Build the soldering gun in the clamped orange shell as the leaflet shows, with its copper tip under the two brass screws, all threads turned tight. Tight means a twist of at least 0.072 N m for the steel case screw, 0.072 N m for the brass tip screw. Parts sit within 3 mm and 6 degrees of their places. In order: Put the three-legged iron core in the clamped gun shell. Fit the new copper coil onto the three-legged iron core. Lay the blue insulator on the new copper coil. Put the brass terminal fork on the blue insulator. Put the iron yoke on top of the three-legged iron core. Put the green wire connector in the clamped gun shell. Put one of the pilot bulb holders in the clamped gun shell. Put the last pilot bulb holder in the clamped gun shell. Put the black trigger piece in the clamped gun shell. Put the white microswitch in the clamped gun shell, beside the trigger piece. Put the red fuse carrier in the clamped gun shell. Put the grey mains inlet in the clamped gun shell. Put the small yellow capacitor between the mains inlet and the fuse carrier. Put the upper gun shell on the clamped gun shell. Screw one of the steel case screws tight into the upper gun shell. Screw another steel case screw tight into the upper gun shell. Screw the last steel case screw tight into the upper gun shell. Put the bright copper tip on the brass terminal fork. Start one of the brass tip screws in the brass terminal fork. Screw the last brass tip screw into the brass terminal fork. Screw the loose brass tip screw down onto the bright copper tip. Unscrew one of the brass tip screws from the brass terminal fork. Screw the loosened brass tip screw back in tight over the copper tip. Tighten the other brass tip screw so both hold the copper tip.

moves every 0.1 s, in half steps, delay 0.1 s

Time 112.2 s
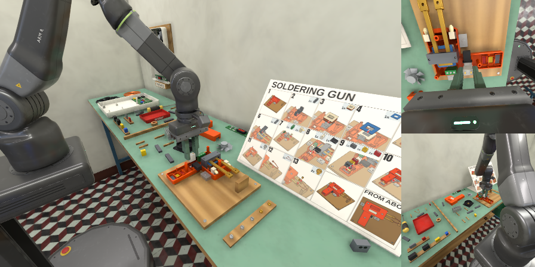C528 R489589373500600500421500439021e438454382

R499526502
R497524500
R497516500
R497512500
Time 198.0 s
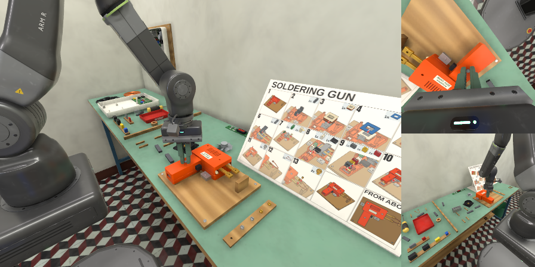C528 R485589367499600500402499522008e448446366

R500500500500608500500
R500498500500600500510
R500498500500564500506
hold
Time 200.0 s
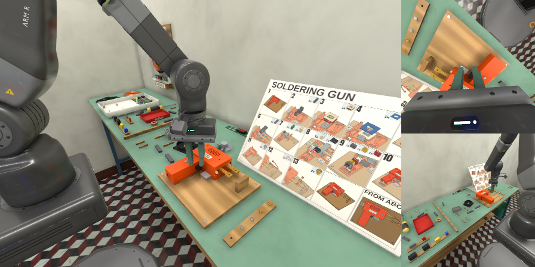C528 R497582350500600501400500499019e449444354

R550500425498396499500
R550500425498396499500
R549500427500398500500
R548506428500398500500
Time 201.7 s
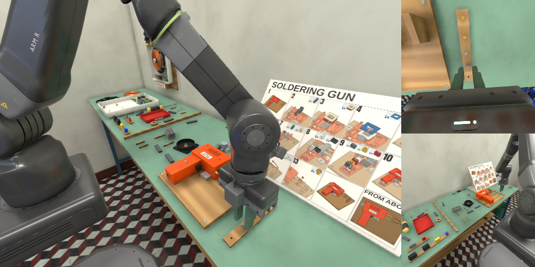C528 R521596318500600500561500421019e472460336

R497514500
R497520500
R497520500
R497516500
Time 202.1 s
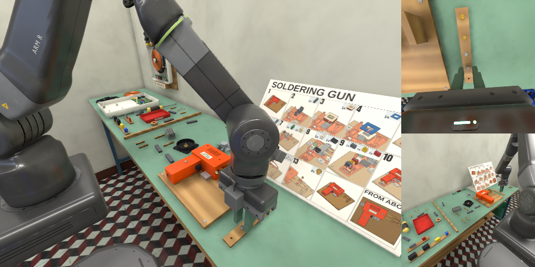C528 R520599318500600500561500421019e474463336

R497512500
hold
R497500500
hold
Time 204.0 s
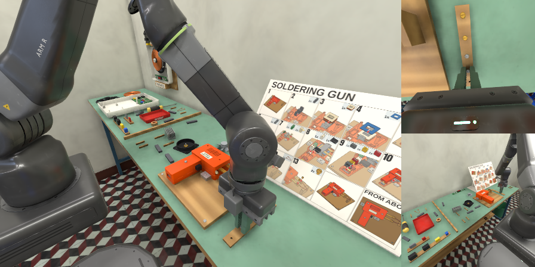C528 R520602318500600500561500421008e475464337

R497480500
R497466500
R497456500
R498444499
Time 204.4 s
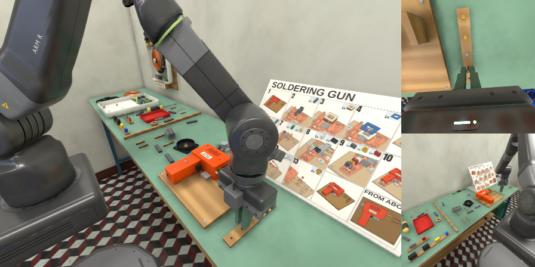C528 R520595318500600500561500421008e472460337

R499440502500496500500
R496444509500470500500
R493452520500438500500
R491460540500412500500
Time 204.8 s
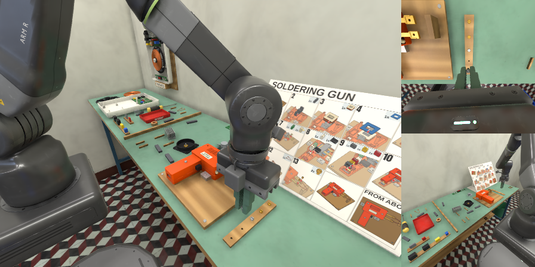C528 R520584320500600500577500436008e464453338

R488468562500396500500
R487478581500390500500
R483486591500388500500
R483494593502388501500
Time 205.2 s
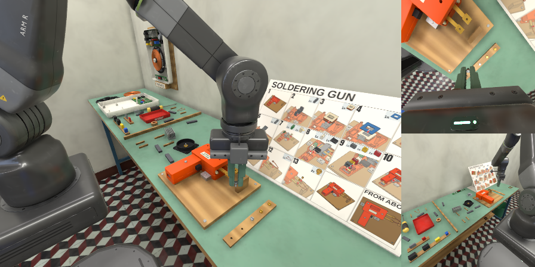C528 R517579336500600499600500510008e458449346

R483498593502388501500
R483502593503388500500
R483504591501388498500
R484508579501388498500
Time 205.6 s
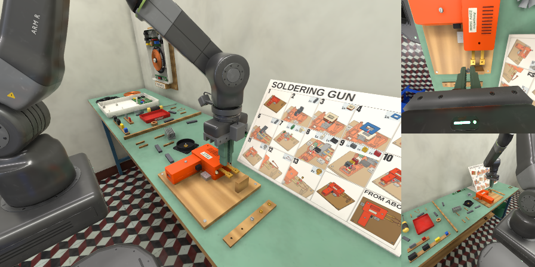C528 R514580356500600500560500580008e456449356

R487512564500390500500
R492516543502402501500
R496516524502422501500
R496510509501456498500
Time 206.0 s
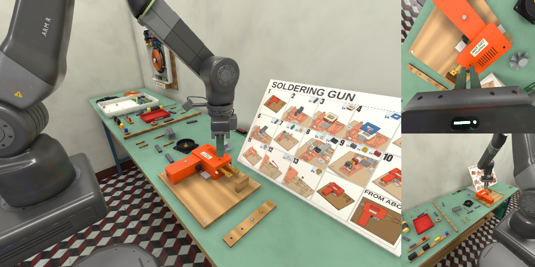C528 R512583366499600500493500600008e456450362

R498502503501484498500
hold
R498498499
R498500499
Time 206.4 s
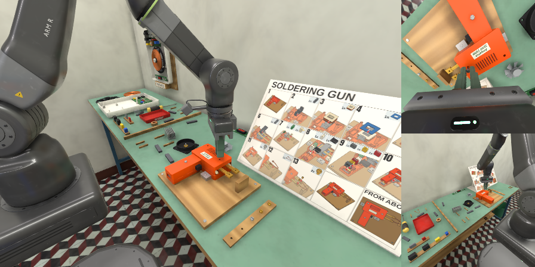C528 R512584366500600501486499599008e456451362

R498510499
R497520498
R497518498
R498510499
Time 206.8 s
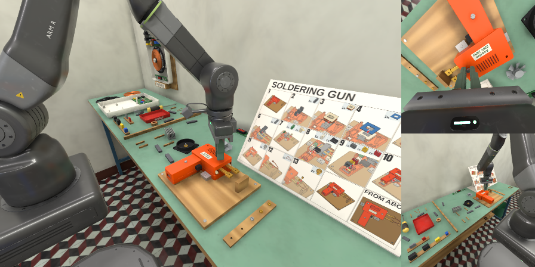C528 R512587366500600500486500599008e458452363

R497506500
hold
hold
R499504502
R498502503
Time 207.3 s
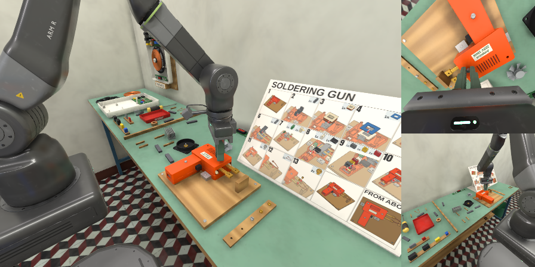C528 R512587366500600500486500599008e459452363

hold
R494500501
R494498498
hold
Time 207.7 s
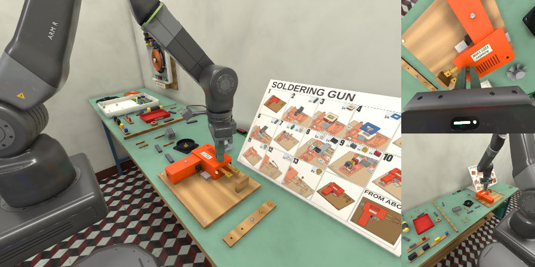C528 R512587366500600500486500599008e459452363

R495498497
R496498495
R498498496
R501498496
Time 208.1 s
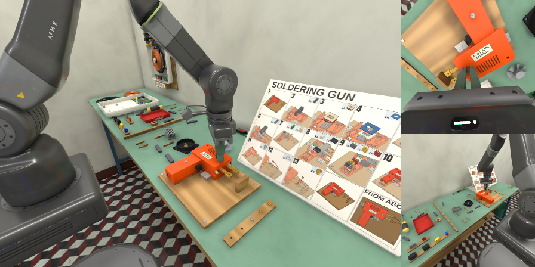C528 R512587366500600501486499599008e459452363

R501498498
R502498501
R500498500
R498500499
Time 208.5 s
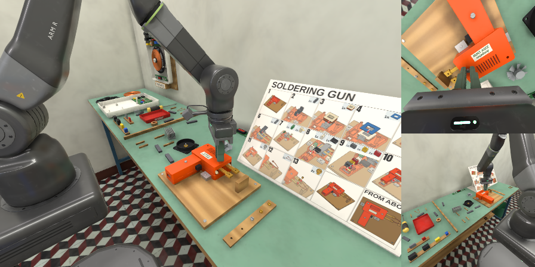C528 R512587366500600501486499599008e459453363

hold
hold
R498498499
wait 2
R498500499500502500500
R498500499500506500500
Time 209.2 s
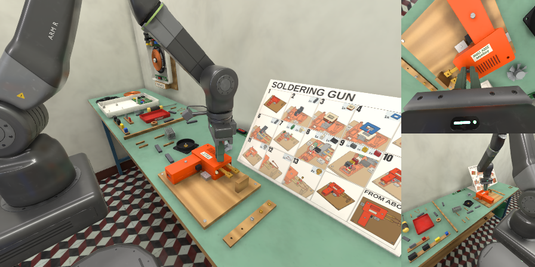C528 R512587366500600501486499599008e459453363

R498500499498518499500
R498500499498536499500
R498500499500566500500
R498500499500594500500
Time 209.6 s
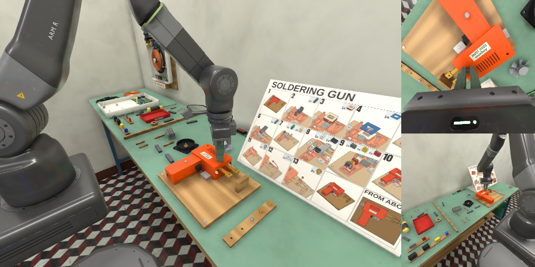C528 R512587366500600500506500600008e459453363

R498500499500608500500
R498500499500610500500
R498500499500610500500
R498500499500610500500
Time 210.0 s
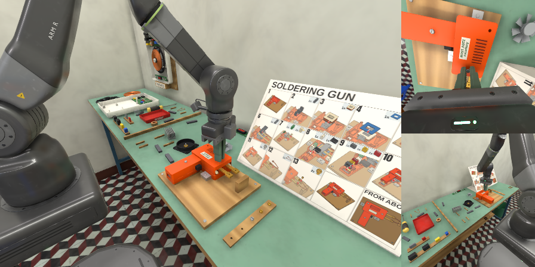C528 R512588366500600500575500566008e459453363

R498500499500610500500
R497500498500612500500
R497500498500612500500
R497500498500610500500
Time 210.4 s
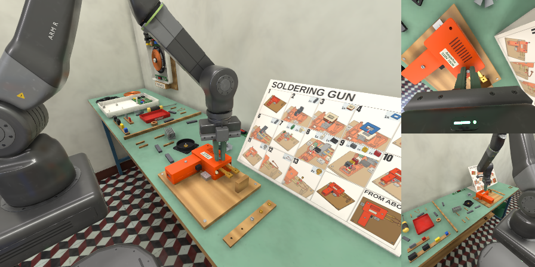C528 R512588366500600500600500491008e459453363

R497500498499610502500
R497500498499610502500
R497500498500610500500
R497500498500612500500
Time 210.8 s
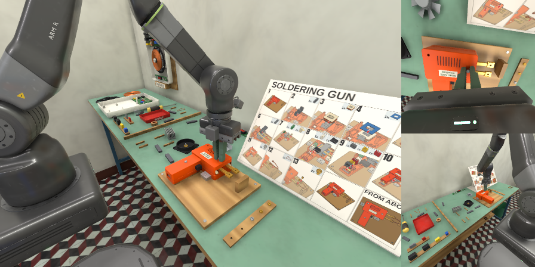C528 R512588366500600500562500422008e459453363

R497500498499612502500
R497500498499610502500
R497500498500610500500
R497500498500612500500
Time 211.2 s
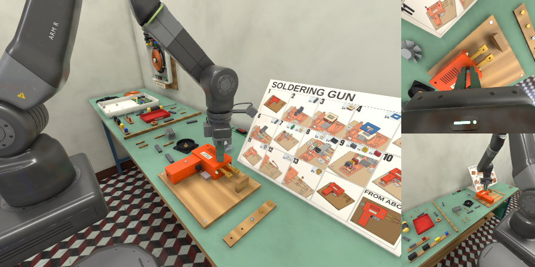C528 R512588366500600500486500401008e459453363

R497500498500612500500
R497500498500610500500
R497500498500610500500
R497500498499610502500
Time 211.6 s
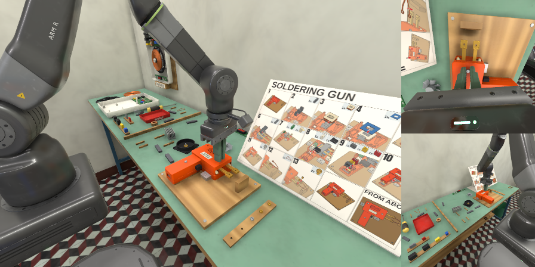C528 R512588366500600500418500442008e459453363

R497500498499610502500
R497500498500612500500
R498500499500612500500
R498500499500610500500
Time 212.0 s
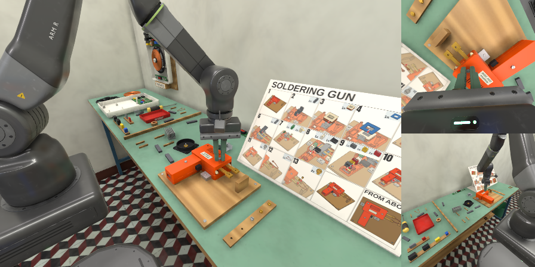C528 R512588366500600501402500520008e459453363

R498500499500610500500
R498500499500604500500
R498500499500566500500
hold
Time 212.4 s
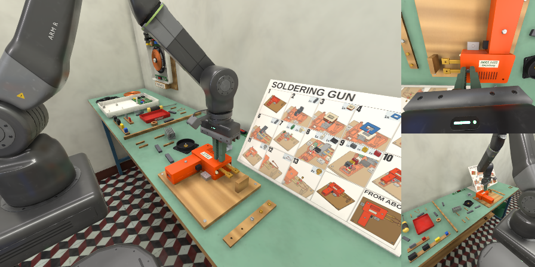C528 R512588366500600501443499582008e459453363

R498498499498504499500
hold
hold
R498498499500500500510
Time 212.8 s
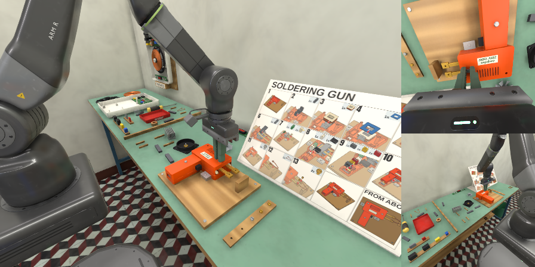C528 R512588366500600500446500584008e459453363

R498500499500500500506
hold
hold
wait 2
R497498500
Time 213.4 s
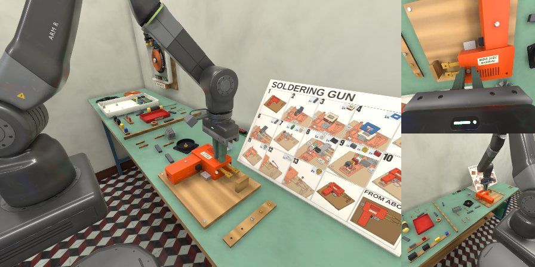C528 R512588366500600500446500584014e459453363

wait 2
R498498499500456500500
R498498499500412500500
R497498500500396500500
R497498500500394500500
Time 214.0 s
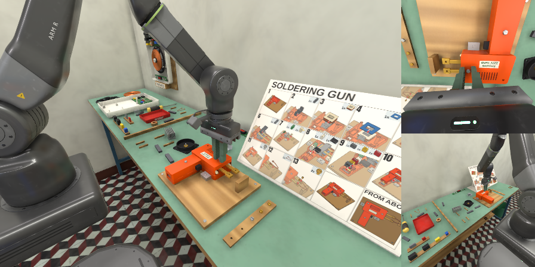C528 R512588366500600500417500556014e459453363

R497498500500394500500
R498498499500394500500
R498498499500394500500
R498498499500394500500
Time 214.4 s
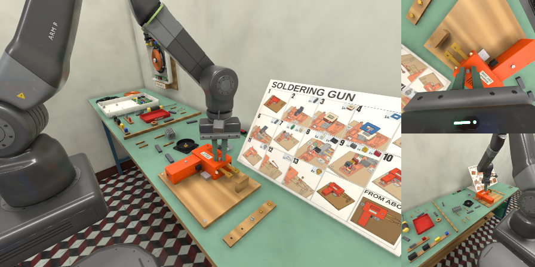C528 R512588366500600500402500482014e459453363

R497500500500394500500
R497500500500392500500
R497498500500392500500
R498498499500394500500
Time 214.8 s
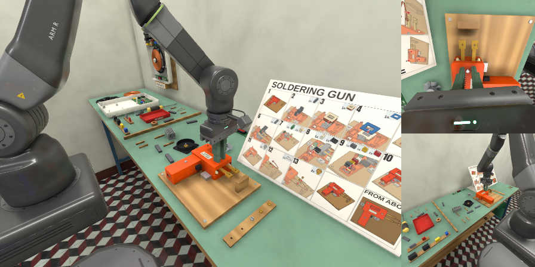C528 R512588366500600500443500418014e459453364

R498498499500394500500
R498500499500394500500
R497498500500394500500
R497498500500394500500
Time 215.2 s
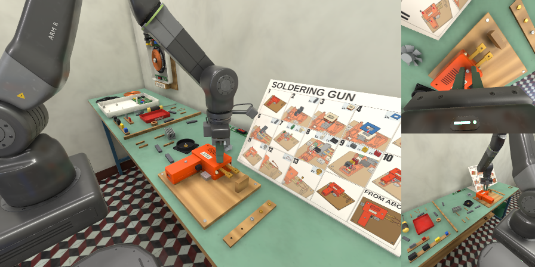C528 R512588366500600500518500402014e459453364

R497498500500394500500
R500500500500394500500
R500500500500394500500
R498498499500394500500
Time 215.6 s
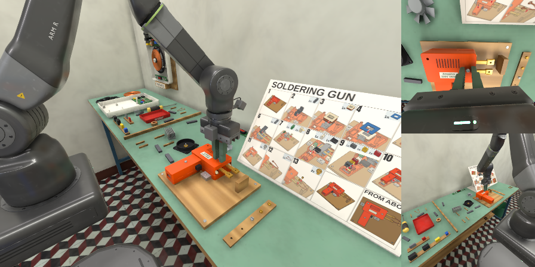C528 R512588366500600500582500442014e459453364

R496498499500392500500
R497498500501392498500
R499498502501394498500
R498498499500394500500
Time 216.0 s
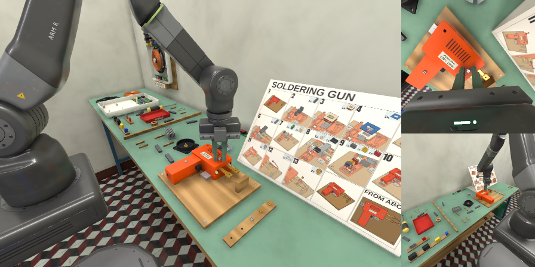C528 R512588366500600500598500517014e459453363

R498498499500394500500
R498500499500394500500
R497498500500394500500
R497498500500394500500
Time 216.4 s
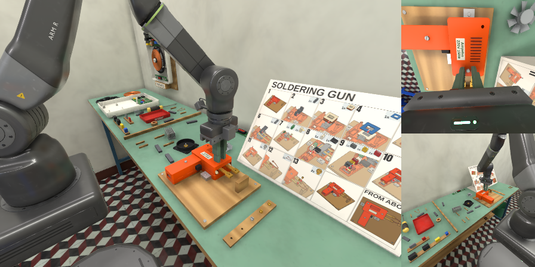C528 R512588366500600500558500582014e459453363

R497498500501394498500
R498498499501400498486
R498498499500438500500
R498498499500482500500
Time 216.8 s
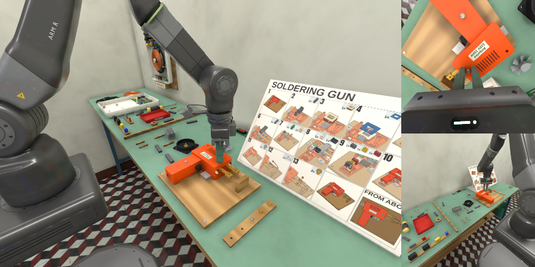C528 R512588366500600500489500599014e459453363

R497498500500514500500
R498498499500536500500
R498498499500568500500
R498498499498596499500
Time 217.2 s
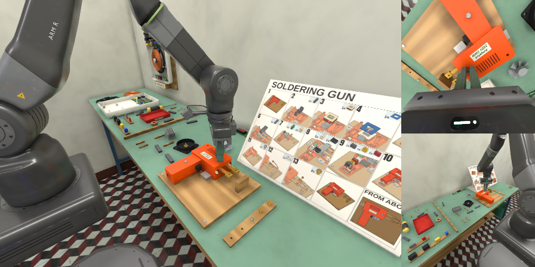C528 R512588366500600501504499600008e459453363

R498498499498608499500
R498498499500610500500
R498498499500610500500
R498498499500612500500
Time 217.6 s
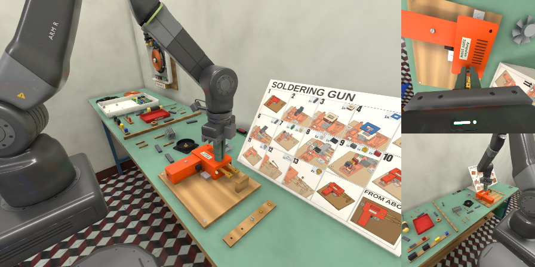C528 R512588366500600500574500568008e459453363

R498498499500612500500
R497498498500610500500
R497498498500610500500
R497498498499612502500
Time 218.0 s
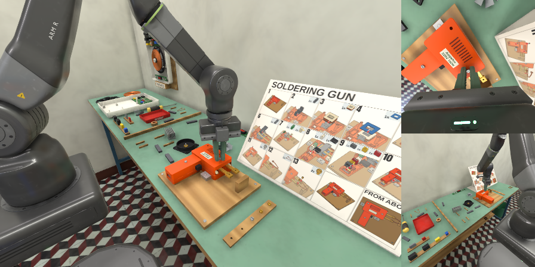C528 R512588366500600500600500493008e459453363

R497498498499612502500
R497498498500610500500
R497498498500610500500
R497498498499612502500
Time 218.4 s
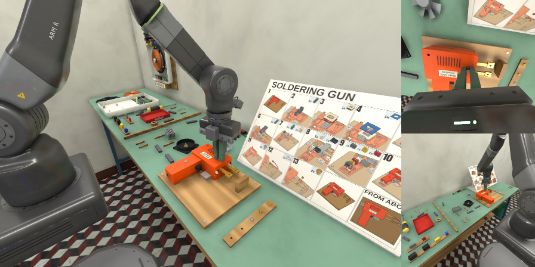C528 R512588366500600500563500422008e459453363

R497498498499612502500
R497498498500610500500
R497498498500610500500
R497498498500612500500
